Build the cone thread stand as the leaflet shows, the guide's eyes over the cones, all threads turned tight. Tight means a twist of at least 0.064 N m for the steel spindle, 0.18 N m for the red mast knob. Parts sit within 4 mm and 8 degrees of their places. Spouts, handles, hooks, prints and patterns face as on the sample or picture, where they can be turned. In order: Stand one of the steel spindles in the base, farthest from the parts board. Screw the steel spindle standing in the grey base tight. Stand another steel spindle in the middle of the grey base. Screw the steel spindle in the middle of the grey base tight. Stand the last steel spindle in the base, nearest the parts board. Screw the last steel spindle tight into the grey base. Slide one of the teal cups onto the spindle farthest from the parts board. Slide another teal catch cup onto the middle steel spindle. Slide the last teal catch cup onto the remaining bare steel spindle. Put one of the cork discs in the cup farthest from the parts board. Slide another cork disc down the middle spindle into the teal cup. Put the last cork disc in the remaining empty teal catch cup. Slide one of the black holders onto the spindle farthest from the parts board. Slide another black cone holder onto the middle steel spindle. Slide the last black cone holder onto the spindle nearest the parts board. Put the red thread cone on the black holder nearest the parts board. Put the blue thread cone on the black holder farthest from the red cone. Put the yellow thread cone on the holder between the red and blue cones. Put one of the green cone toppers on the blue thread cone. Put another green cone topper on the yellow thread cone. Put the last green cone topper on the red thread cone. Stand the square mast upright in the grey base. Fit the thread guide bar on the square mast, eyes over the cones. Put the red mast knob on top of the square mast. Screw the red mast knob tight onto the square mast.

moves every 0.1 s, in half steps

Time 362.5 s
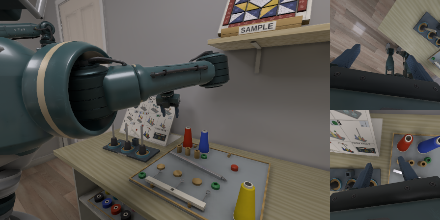C513 R510557454514590542595500468060e531499362 L353501462500600500598500480110e313466403

R596530536492498503500
R584538531493498502500
R567544524494500500500
R542542516
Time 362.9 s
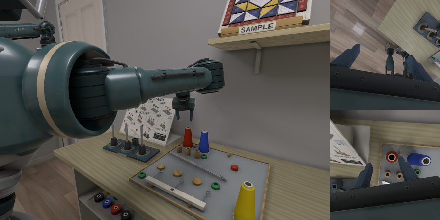C513 R528565460512592536595500469060e529504366 L353501462500600500598500480110e313466403

R520534507
R507518504500498500500
R502506501
hold
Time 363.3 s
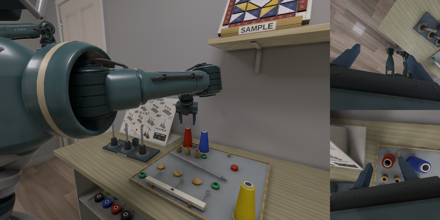C513 R531569461512593536595500469060e529506367 L353501462500600500598500480110e313466403

hold
R504516501
R509534502500502497500e495506509
R507552501
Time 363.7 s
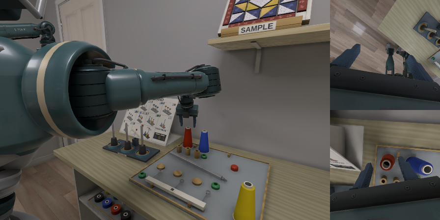C513 R532574462513593536595499469060e528507368 L353501462500600500598500480110e313466403

R503558503
R502554501
R500542500
R501526498
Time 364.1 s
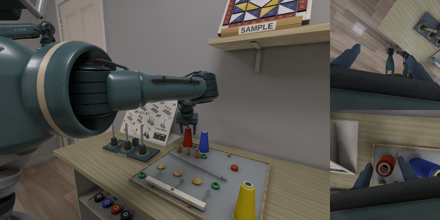C513 R532585462513593536595499469060e527511370 L353501462500600500598500480110e313466403

R500514500
hold
hold
R500500500500500500494
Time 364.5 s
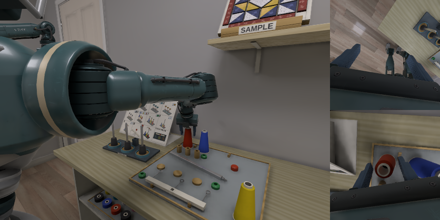C513 R532586462513592536595499469060e527512370 L353501462500600500598500480110e313466403

hold
R500500500500500500494
hold
R500498500500500500494
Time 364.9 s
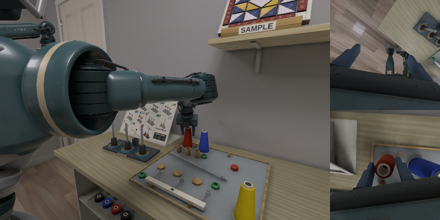C513 R532586462513592536595499469045e527512370 L353501462500600500598500480110e313466403

hold
R500500500500500500494
hold
R500500500500500500494
hold
R500500500500500500494
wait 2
R500490500
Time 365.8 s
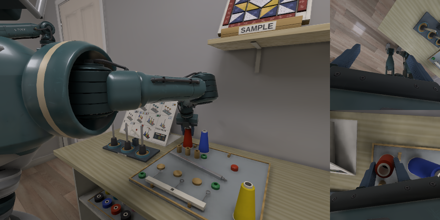C513 R532585462513592536595499469040e527512370 L353501462500600500598500480110e313466403

R498476499
R493458496
R484446488
R467436480
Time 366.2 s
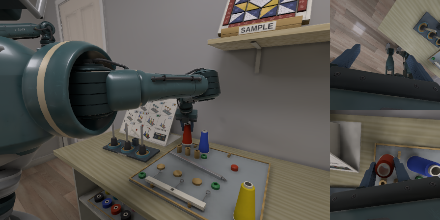C513 R530578461513592536595499469040e528508368 L353501462500600500598500480110e313466403

R451432471
R441432464
R435434459
R429438457499502502500e507464480
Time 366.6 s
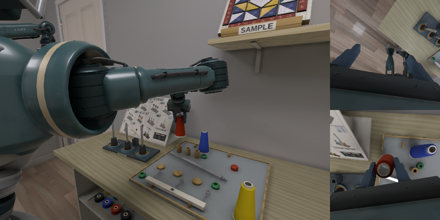C513 R518563453513592536595499468040e532502362 L353501462500600500598500480110e313466403

R425442456
R423446454
R423450451
R420454452500502500500
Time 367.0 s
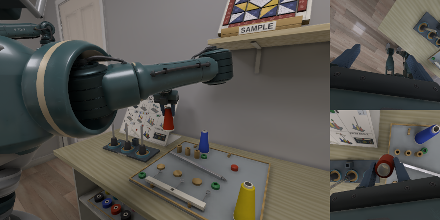C513 R502551443513592536595499467040e532496359 L353501462500600500598500480110e313466403

R417458452
R414464449499502502500
R414470449
R422482453
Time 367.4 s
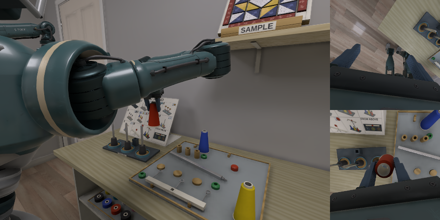C513 R484543433514592536594499466040e530491360 L353501462500600500598500480110e313466403

R432492459e483476520
R450500469e486482517
R466506481
R482506490
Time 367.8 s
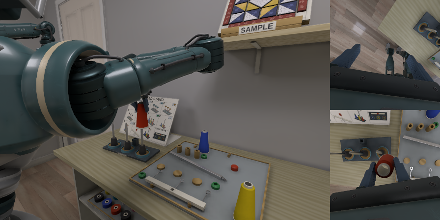C513 R473543426514593535594499466040e528488364 L353501462500600500598500480110e313466403

hold
hold
hold
R496500529499502502500
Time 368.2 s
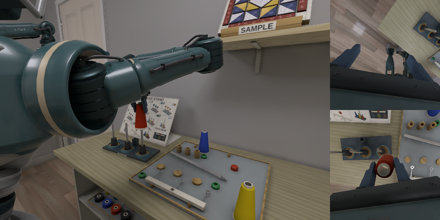C513 R472543426513593535594500466040e527488364 L353501462500600500598500480110e313466403

R494500556
R491502562
R492504552
R495506533
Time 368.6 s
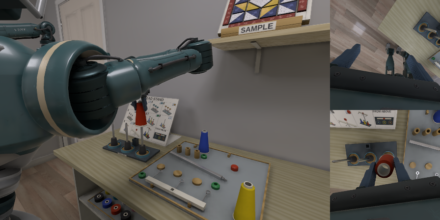C513 R470544438513593534594500465040e523488372 L353501463500600500598500480110e313466403

R498508517500500500500
R500512506
R500516503
R500522500
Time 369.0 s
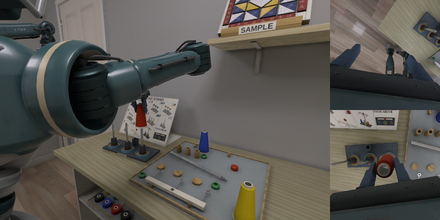C513 R470547439513593534594500465040e522490373 L353501462500600500598500480110e313466403

R500528500
R500542500
R500556500
R500570500e496522510
